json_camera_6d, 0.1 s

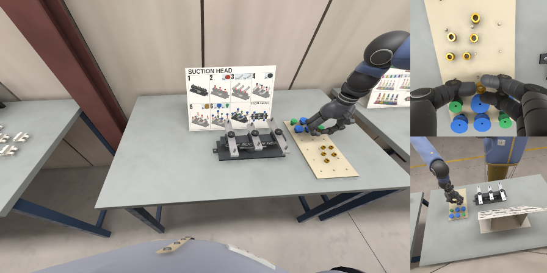R 523 -16 693, 1 66 75, -100 -6 7, 4, tips 0 -15 158, 15 12 160, -15 12 160. Base. Camera 576, -1 -66 -76
{"arm": {"position": [0.523, -0.016, 0.693], "rotation": [-0.094, 0.751, -0.653, -0.995, -0.062, 0.072], "gripper": 0.004, "thumb": [0.000, -0.015, 0.158], "index": [0.015, 0.012, 0.160], "middle": [-0.015, 0.012, 0.160]}, "base": [0.000, 0.000, 0.000]}

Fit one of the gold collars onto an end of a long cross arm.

{"arm": {"position": [0.495, -0.042, 0.650], "rotation": [-0.094, 0.748, -0.657, -0.995, -0.060, 0.073], "gripper": 0.001, "thumb": [0.000, -0.013, 0.157], "index": [0.015, 0.010, 0.159], "middle": [-0.015, 0.011, 0.159]}, "base": [0.000, 0.000, 0.000]}
